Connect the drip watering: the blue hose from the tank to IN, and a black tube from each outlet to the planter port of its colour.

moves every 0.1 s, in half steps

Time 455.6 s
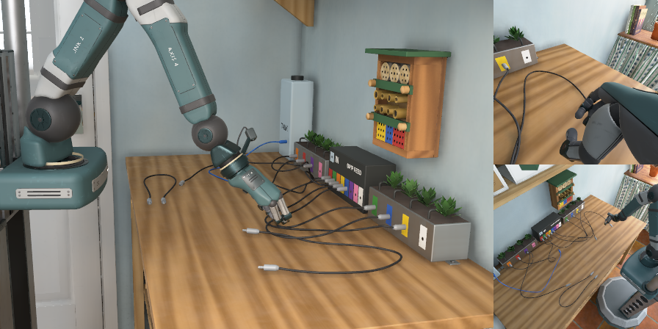C513 R517601551532585542559517421011t517528606i517565608m506543574e439477561

R468512405477496499500
R471522415478496501500
R474532425481496501500
R478542439484496502500
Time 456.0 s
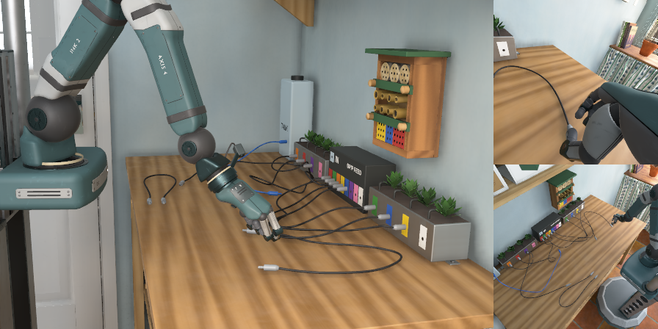C513 R511607535530590530562506422011t517528606i517565608m506543574e440478553

R484546450487496502500
R486544461488496501500
R489538468491498501500
R493522480
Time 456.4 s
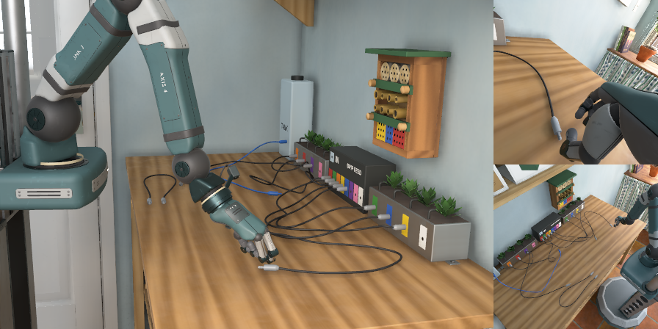C513 R509615527528593524563501423011t517528606i517565608m506543574e446484547

R496508491
hold
hold
R502502503501504494500
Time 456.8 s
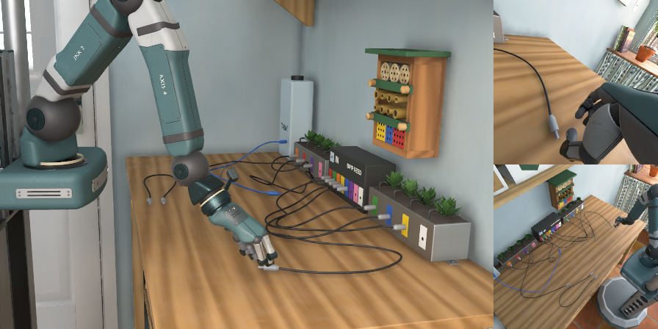C513 R509616527529593524563500422011t517528606i517565608m506543574e446485546

R506504505505508489500
R506506508507510485500
R506506505507512485500
R506506505508512484500
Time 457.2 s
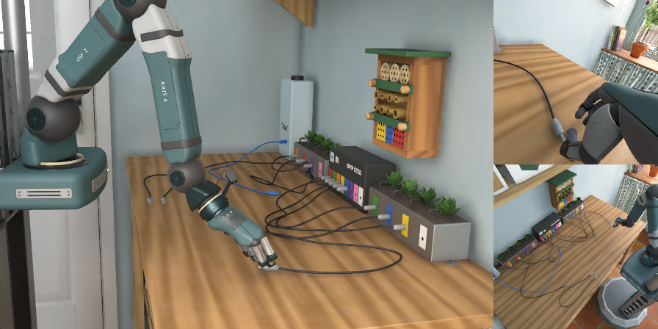C513 R510616528538589525558498418011t517528606i517565608m506543574e449487546

R505506506508510484500
R506504508508510484500
R506506508508510484500
R507506507508510484500
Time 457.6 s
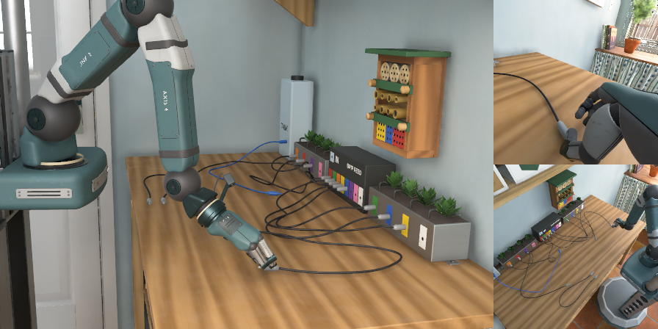C513 R512618530551581527550497414011t517528606i517565608m506543574e452490545

R506506505508510484500
R506506505508508484500
R507506507508508484500
R507506507509508486500
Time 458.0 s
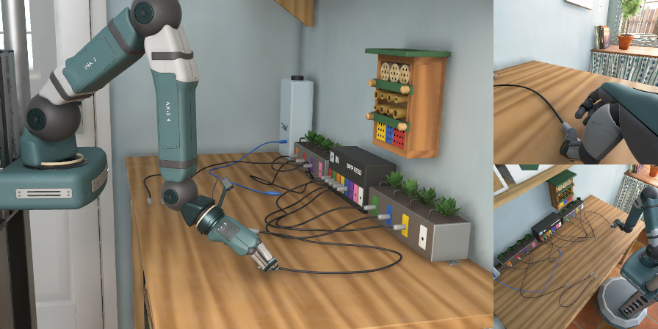C513 R514618531562573528544497410011t517528606i517565608m506543574e456495545

R506506508511508485500
R507506507510508483500
R506510505509506486500
R505518504507504490500
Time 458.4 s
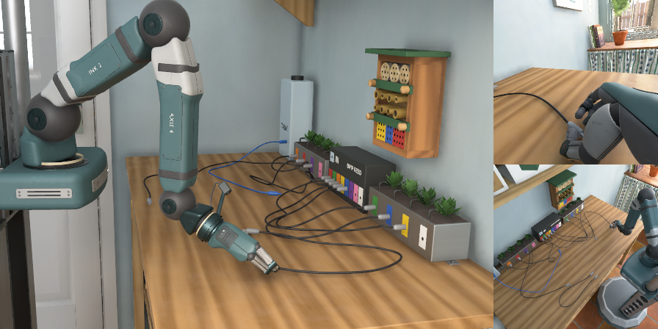C513 R516620532570564530540499408011t517528606i517565608m506543574e460500544

R501526502505502494500
R500520500
R500508500
R501506502500500500500
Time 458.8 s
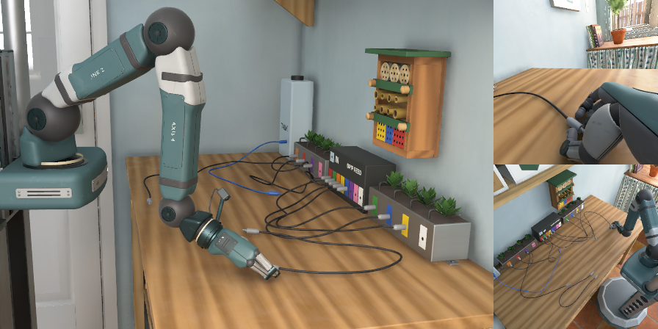C513 R516622532572563530539499408011t517528606i517565608m506543574e463504543

hold
R500506503
Rt500505500i501495500
hold
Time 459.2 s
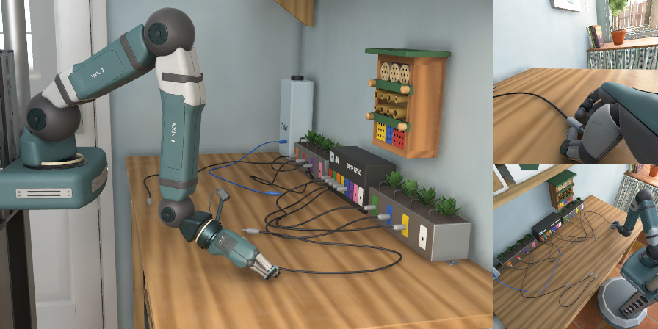C513 R516622532572563529539498408008t518530606i518564608m506543574e463504543

Ri501495500
Ri500495500
Rt500499499i500498499
Rt500502498i501496497m500501498
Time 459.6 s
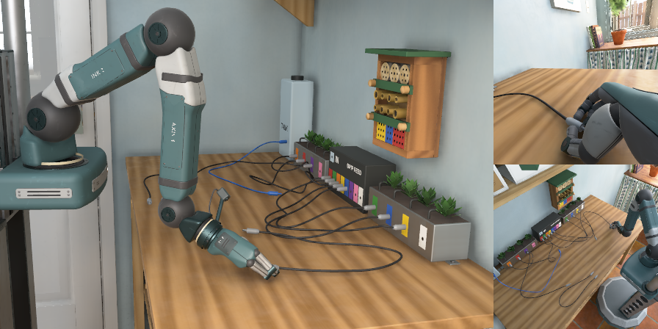C513 R516622532572563529539498408005t518532606i518560608m506543574e463504543

Rt500506497i501494496m500500497
Rt500507497
R501502502501500502500t501508497i501493498m501500497
R499492498497496510500m501500497
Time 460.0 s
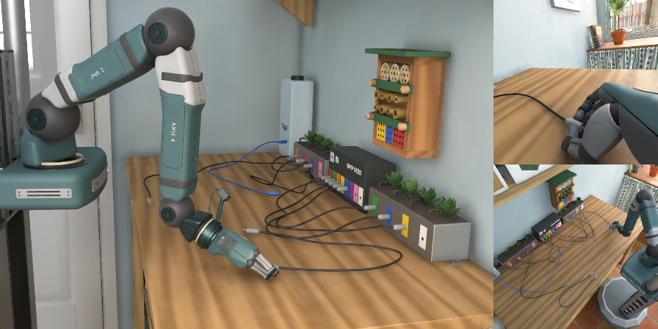C513 R516622532572563529539499408003t518533606i518558607m506544572e463504543

R495480494490492520500t500508497
R496480491483484532500m500500497
R496488491478476541500t500504499i501496499m500500497
R497494492474468546500t500503499i500496498m500500497
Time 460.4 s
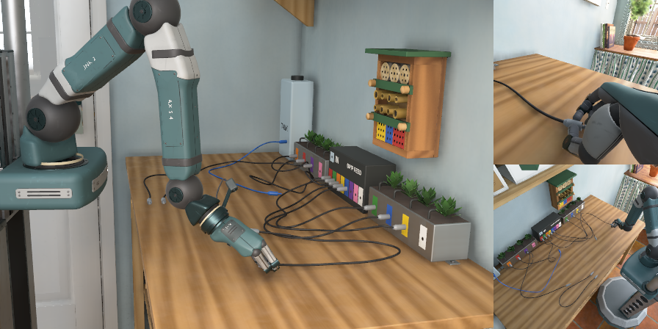C513 R514620530554579528549498413001t518535606i519558608m506544568e456494545

R497496492471462545500t500504499m500500497
R497496492470458541500t501505498i501495497m500500497
R497496490468454535500t501504498
R497496490468452531500t501503498i501497498m500501498
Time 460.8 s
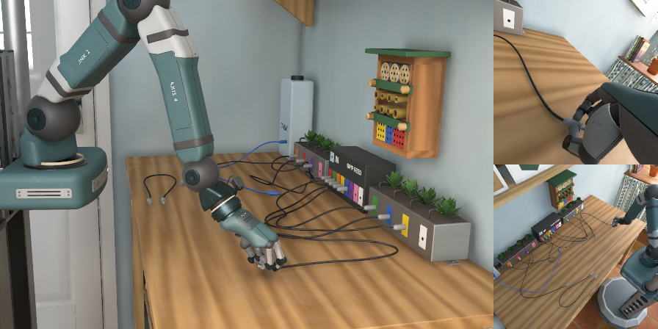C513 R512620528517597518576498435001t518535606i519557608m507544564e450488547

R497498490467450526500
R497498490465448523500t500503499
R496500491464448518500
R496498491463448514500
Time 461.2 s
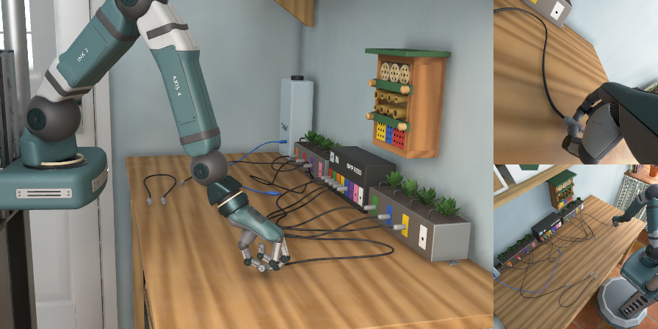C513 R511620525499600495594499467002t518534606i519557608m507545563e449487547

R494498492461448511500
R494498492459448508500
R495500494458452503500
R495502494458456500500
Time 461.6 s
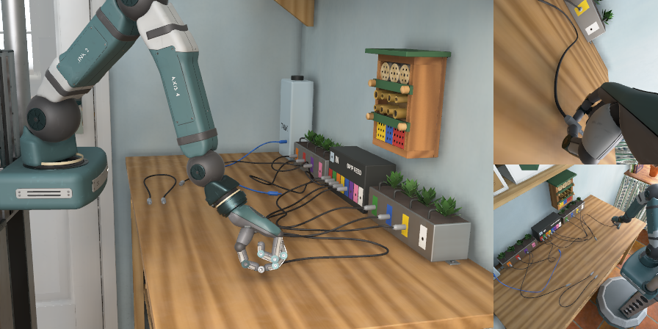C513 R510619522502594466600499503002t518534606i519557607m507545563e449487548

R495504494462462498500
R497514495472472498500
R498522497482482498500
R499518498
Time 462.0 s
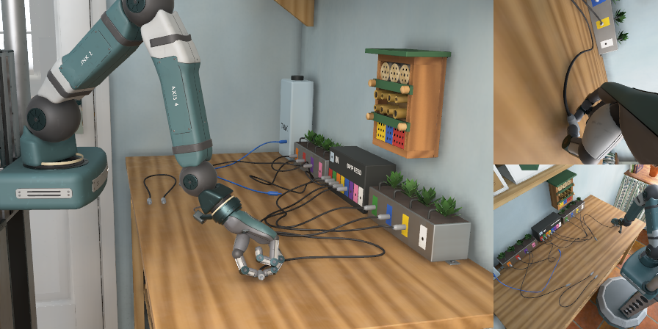C513 R509621521510587451598500520003t518534607i519558607m507545563e452490547

R500508500497498500500
Rt500505498i500495499
Rt500506497
Rt500505498
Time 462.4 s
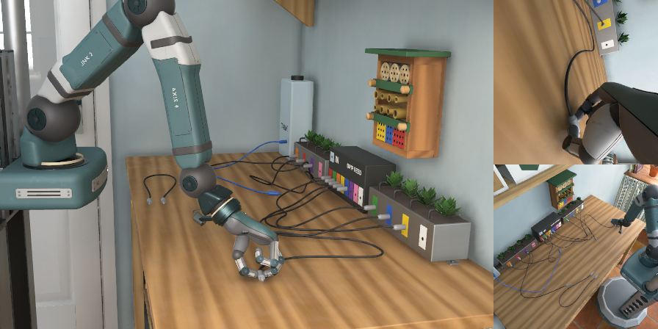C513 R510622521511586450598500522003t518534606i518558608m507545563e453490547

Rt501502499i501498499
R499504498t501499500i501501499
Rt500496500i500503499
Rt500494500i499505500
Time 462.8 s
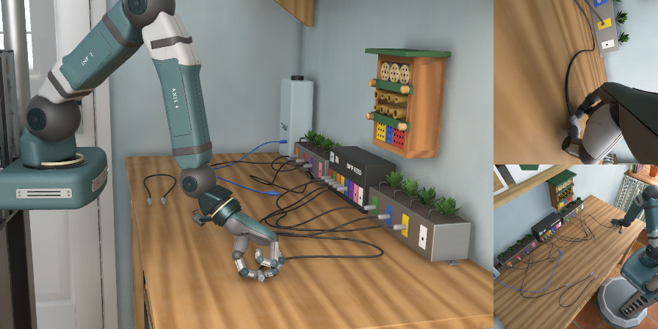C513 R510622521511586450598500522005t518532606i519559607m507545563e453490547

Rt498483501i497519500m500499505
Rt497480502i497524500m500500506
Rt496481502i497524499m500500506
Rt499487499i498516498m500500506
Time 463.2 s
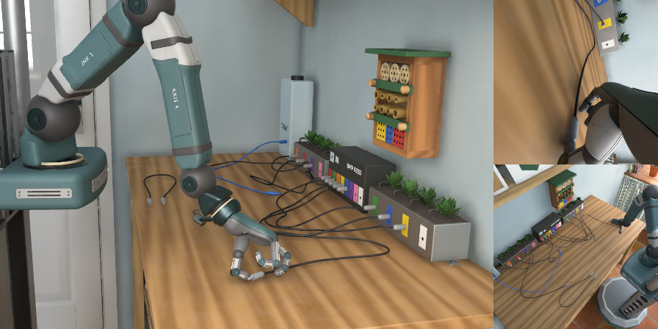C513 R510622521511586450598500522037t514513608i515584607m507545569e453491547

Ri500501500m500499505
R500498500i501494501m500499504
R500484500t502498498i501491502
R500468497t502499498
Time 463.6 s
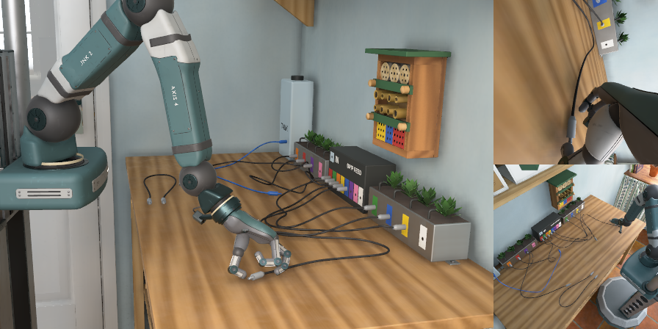C513 R510620521511586450598500521037t514510608i516580607m507543574e452490547

R503454490500502500500t502504498
R503454483500504500500t501505499
R505460479500504500500
R504470482500504500500
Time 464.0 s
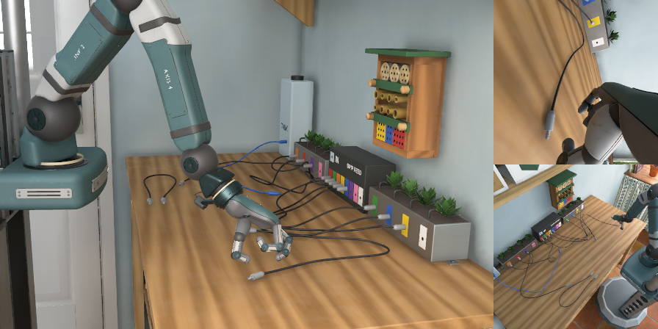C513 R510611517510586450598500519031t516515607i516578608m507543574e446484548

R502482489t500501500
hold
hold
hold
R500482500514512502500t501511499i501489500
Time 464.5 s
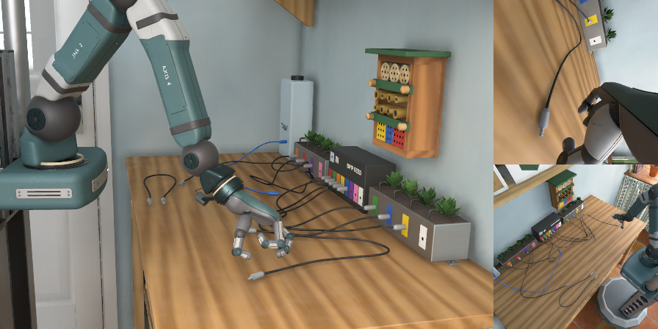C513 R510610516510586450598500519031t516515607i516578608m507543574e444482549

R500466500530528503500
R500460500544544503500t501510499i501490500
R498464501553558506500i500498500
R500472500556566509500t500497500i500498499
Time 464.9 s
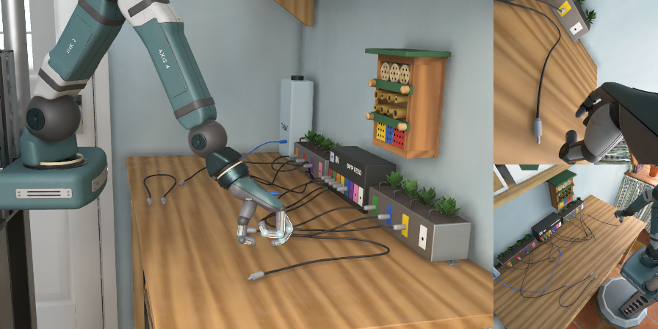C513 R510603518496597476599502489014t517526606i517567608m507543574e438478550

R498480501554570510500t500496500i500499500
R497488500551576510500t501500500
R497492500550578511500t501503500
R497496502545580515500t500504500
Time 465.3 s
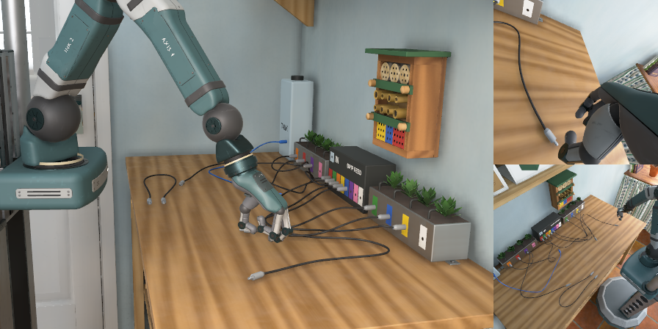C513 R509600519487598513584518449016t517524607i517567608m507543574e437478549

R497496502542582517500t500502499i501496499
R497498502537582518500t500501500i500499500
R497500502534584520500t500502499i500497499
R497502502529586523500t500500501i500502500
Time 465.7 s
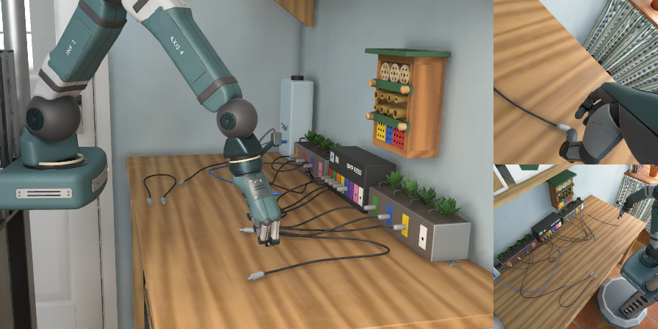C513 R508599521494588547541545421012t517527606i518565608m507543574e440480547

R498502504526586526500
R498504504520584528500
R499504506514584529500
R499504506511582532500
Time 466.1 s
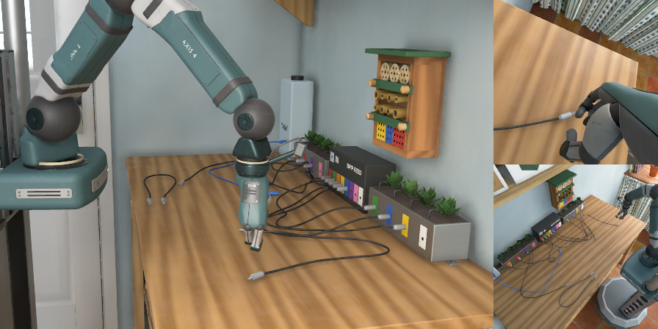C513 R509600523515579559473561425012t517528607i518566608m507543574e444484545

R499504508505578534500
R500506507500576534500
R500508507497574537500
R500510507492570537500
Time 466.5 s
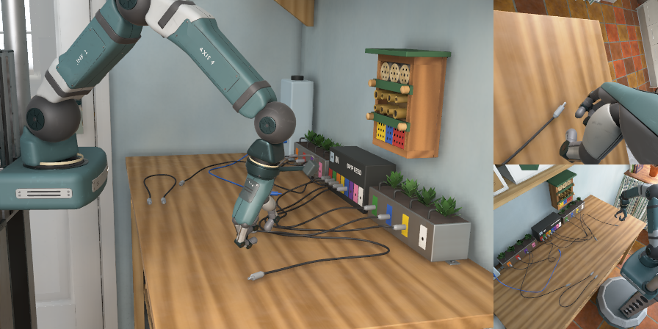C513 R509601524525584548424548456013t517528607i518566608m507543574e451489544

R500510507488566538500
R500514507485560538500
R500520507482556537500
R501534509481550536500
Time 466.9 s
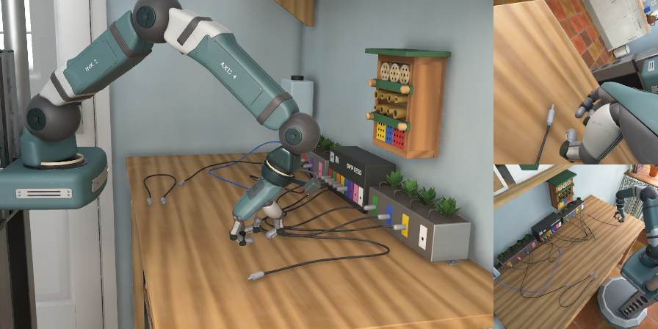C513 R509604525518594529403521492013t517528607i518566608m507543574e459498544

R500544510482544533500
R500548510483536527500
R499544508485528520500
R499528506491514511500
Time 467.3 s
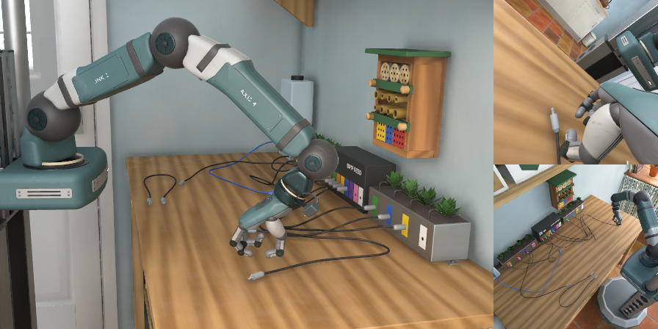C513 R508613526505599515401503515013t517528607i518566608m507543574e466510543

hold
hold
R499500498500500500500
R499502498
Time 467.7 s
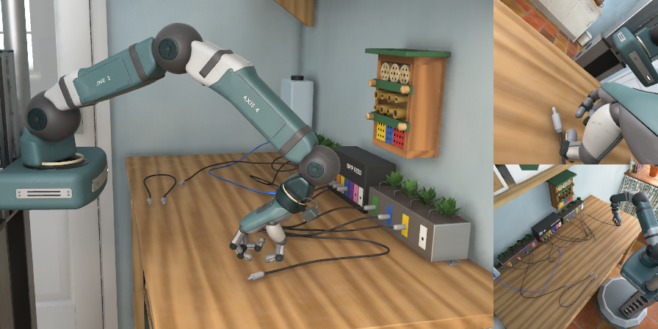C513 R508615526502599512402500519013t517528607i518566608m507543574e467511543

R496516488500504500500
R495530479500506500500
R496538481
R500536490500502500500
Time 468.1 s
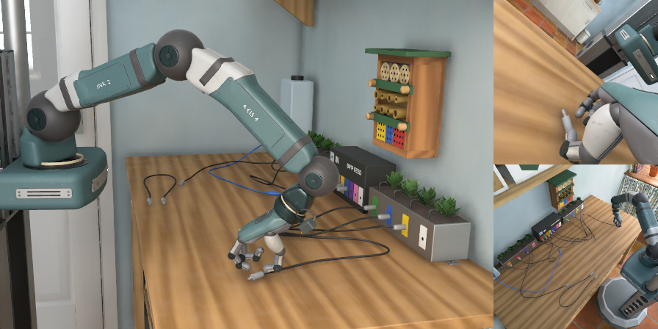C513 R507620523502599512402500522013t517528607i518566608m507543574e468515541

R502522499
hold
hold
Rt500505500i500496501
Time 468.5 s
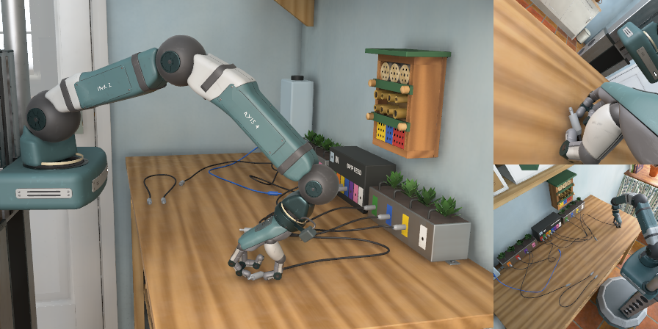C513 R507623523502599512402500522012t517528607i518566607m507543574e469517540

hold
Ri500496501
Ri500495500
hold
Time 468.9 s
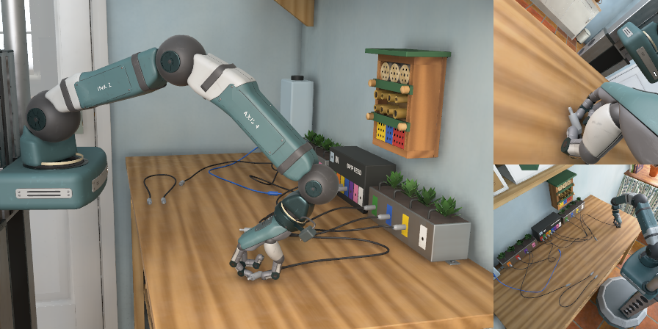C513 R507623523502599512402500522006t517532607i518562608m507543574e469517541

Rt500497499i500499500
Rt500501498i500498499m500500499
Rt501506496i501495497m500500497
R499500498500498497500t501511495i502490495
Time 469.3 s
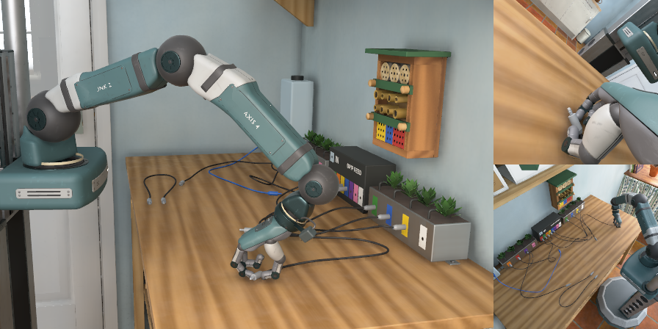C513 R507623523503599512402500522003t518533605i518559606m507543572e469517541

R499496498505490489500m500500497
R499490498510478480500t501508497i501492497m500500497
R497486500513466471500t501509497i501492497m500500497
R497484500516458464500m500500497
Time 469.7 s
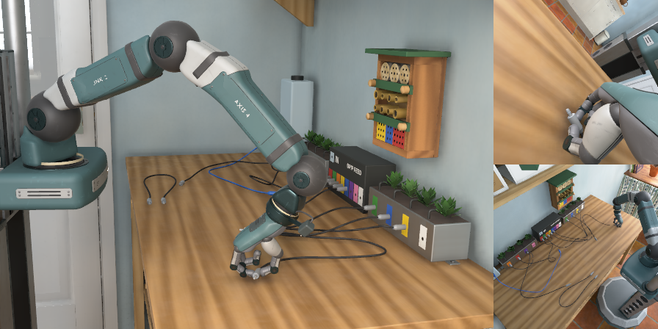C513 R508621523516597521401515505001t517535605i519557606m507544568e466510541

R497484500514452461500t502509496i502491496m500500497
R499484498512448462500t502510496m500500497
R499484498509446461500
R499486498505444462500t502510495i501491496m500500497
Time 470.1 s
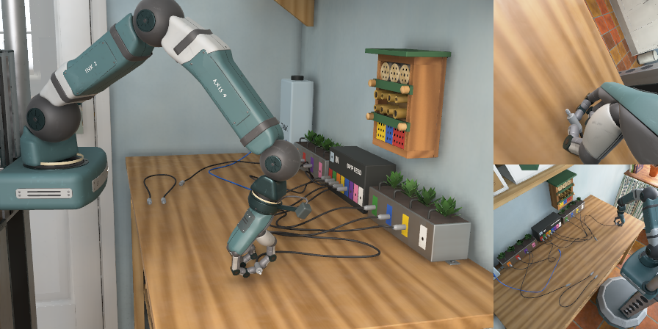C513 R508618523531588537414542471001t517535606i520557607m507544565e458498542

R499488498502442464500
R500492500498442467500
R500494500494442467500m500501499
R499496498491442470500
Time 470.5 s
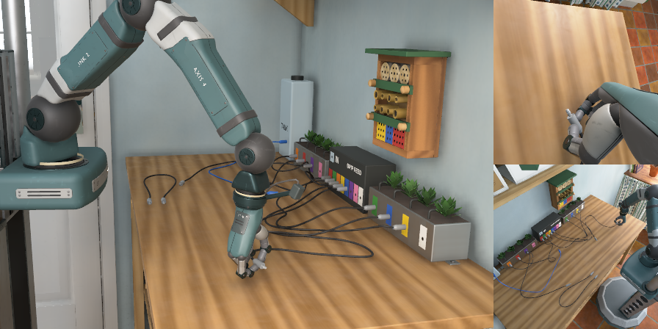C513 R508616523533581549446559440001t517535606i519557607m507544563e451491543

R499498498489440471500
R500500497486440473500
R500502497481442474500
R499504498478442476500
